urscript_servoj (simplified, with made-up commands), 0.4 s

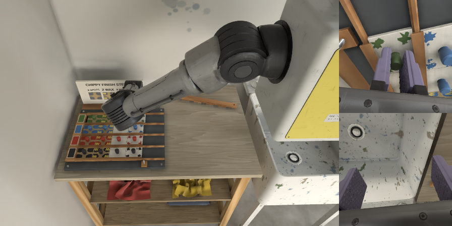R joints -18 23 -20 140 23 -109 22, 222 -185 1028, -2 14 -99, -24 96 14, 94. L joints 8 52 -32 72 57 -62 69, 382 525 860, 0 0 -100, -91 42 0, 16. Torso joints 581. Base. Camera -408 394 1743, 67 -2 -74, -2 -100 0
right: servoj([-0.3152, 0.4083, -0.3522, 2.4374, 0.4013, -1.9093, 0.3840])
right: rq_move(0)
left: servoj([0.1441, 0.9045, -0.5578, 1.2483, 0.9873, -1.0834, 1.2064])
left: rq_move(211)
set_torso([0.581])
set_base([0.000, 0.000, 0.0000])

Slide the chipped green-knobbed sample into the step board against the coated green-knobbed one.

right: servoj([-0.3142, 0.4069, -0.3541, 2.4377, 0.4002, -1.9107, 0.3849])
left: servoj([0.1519, 0.9063, -0.5526, 1.2148, 1.0035, -1.0776, 1.1707])
left: rq_move(178)
set_base([0.000, 0.000, 0.0002])
